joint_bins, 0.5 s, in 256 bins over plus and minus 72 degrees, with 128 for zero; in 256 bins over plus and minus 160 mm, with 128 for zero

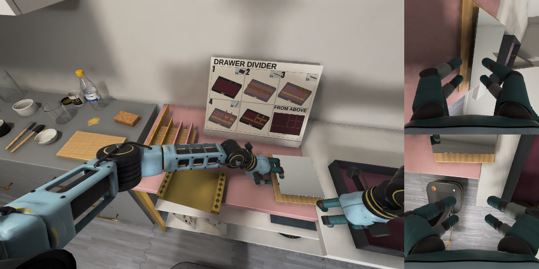R joints 59 94 -74 139 -103 75 -49, 326 -316 127, 8 1 -100, 11 -99 0, 46, tips 19 -31 115, 19 32 115, -19 31 115, -19 -31 115. L joints 58 7 -88 71 -104 30 -20, 478 -189 47, 16 -75 -64, 15 -62 77, 33, tips 19 25 131, 19 -24 131, -19 -24 131, -19 24 131. Torso joints 741. Base. Head 10 49. Camera 130 12 619, 65 11 -75, 17 -99 0

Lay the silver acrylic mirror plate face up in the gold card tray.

128 128 128 128 128 128 128 105 128 128 128 128 128 128 128 128 128 128 128 128 127 119 129 117 131 128 123 41 128 123 128 128 134 128 128 134 128 128 122 128 128 128 128 128 128 128
